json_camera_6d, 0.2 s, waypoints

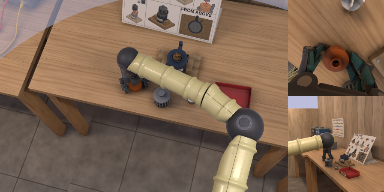R -37 -50 1631, 8 37 93, 95 -30 3, 74. Camera 1507, -8 -37 -92
{"arm": {"position": [-0.037, -0.050, 1.631], "rotation": [-0.291, -0.879, 0.378, 0.953, -0.301, 0.035], "gripper": 0.074}}

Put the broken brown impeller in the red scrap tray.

{"arm": {"position": [-0.038, -0.053, 1.623], "rotation": [-0.290, -0.879, 0.379, 0.953, -0.300, 0.035], "gripper": 0.074}}
